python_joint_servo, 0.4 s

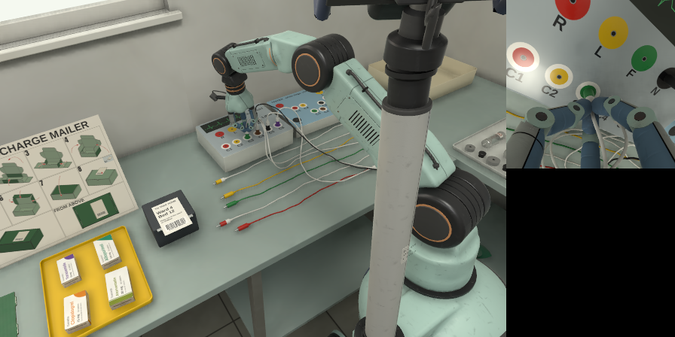R joints -10 46 58 -11 70 98, 625 73 116, 1 -15 -99, 10 -98 15, 0, tips 0 -7 146, 8 5 147, -7 4 148. Torso joints 269. Base. Camera -252 528 785, 67 -36 -65, -52 -85 -6
arm.servo_j([-0.175, 0.796, 1.009, -0.187, 1.216, 1.709])
arm.gripper.move(0.000)
arm.move_thumb(0.000, -0.007, 0.146)
arm.move_index(0.008, 0.005, 0.147)
arm.move_middle(-0.007, 0.004, 0.148)
torso.move(0.269)
base.move(0.000, 0.000, 0.000)

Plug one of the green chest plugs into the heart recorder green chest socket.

arm.servo_j([-0.173, 0.820, 1.009, -0.186, 1.197, 1.711])
arm.move_thumb(0.000, 0.003, 0.141)
arm.move_index(-0.007, -0.004, 0.139)
arm.move_middle(0.008, -0.004, 0.139)
